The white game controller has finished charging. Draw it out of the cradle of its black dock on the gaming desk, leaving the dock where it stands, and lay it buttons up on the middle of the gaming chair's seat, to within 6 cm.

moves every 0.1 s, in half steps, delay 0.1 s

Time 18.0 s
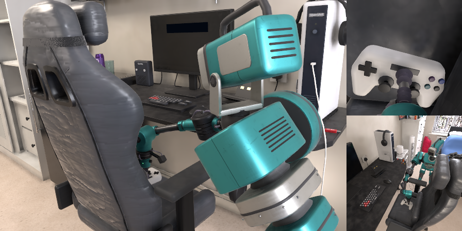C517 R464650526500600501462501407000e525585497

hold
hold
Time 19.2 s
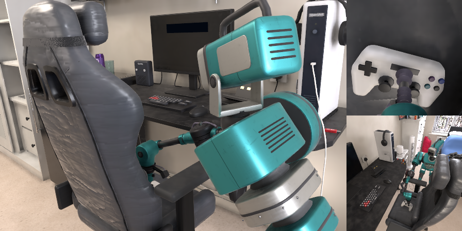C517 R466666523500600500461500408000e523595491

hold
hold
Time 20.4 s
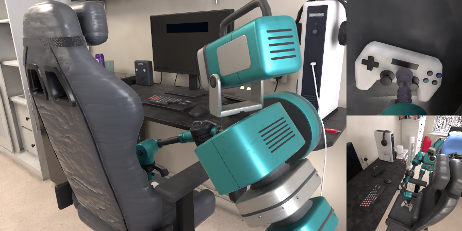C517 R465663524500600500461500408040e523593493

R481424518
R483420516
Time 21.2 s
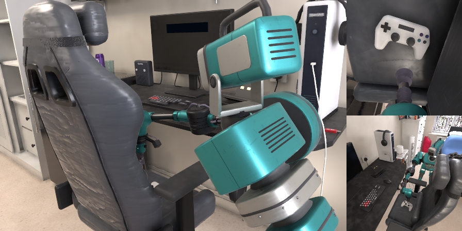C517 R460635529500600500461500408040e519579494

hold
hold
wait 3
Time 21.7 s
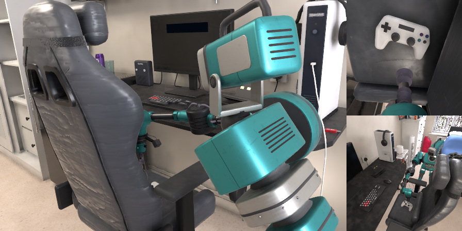C517 R460635529500600500461500408040e519579494

hold
hold
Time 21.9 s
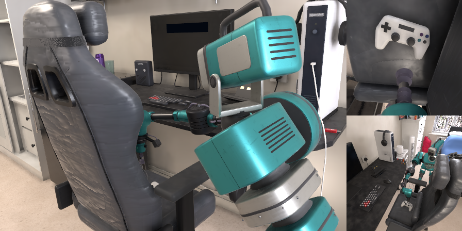C517 R460635529500600500461500408040e519579494

hold
hold
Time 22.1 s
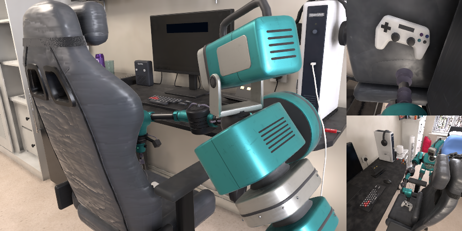C517 R460635529500600500461500408040e519579494

hold
hold
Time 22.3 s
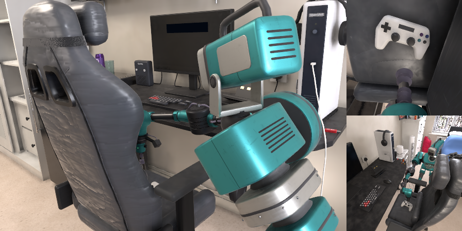C517 R460635529500600500461500408040e519579494

hold
hold
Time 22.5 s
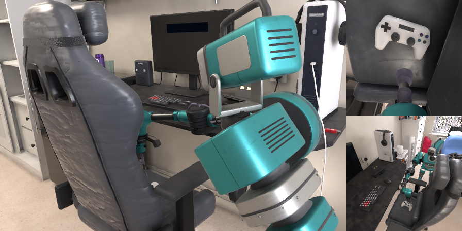C517 R460635529500600500461500408040e519579494

hold
hold
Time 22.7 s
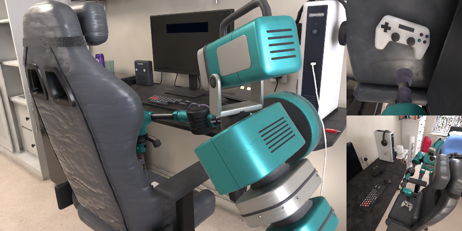C517 R460635529500600500461500408040e519579494

done
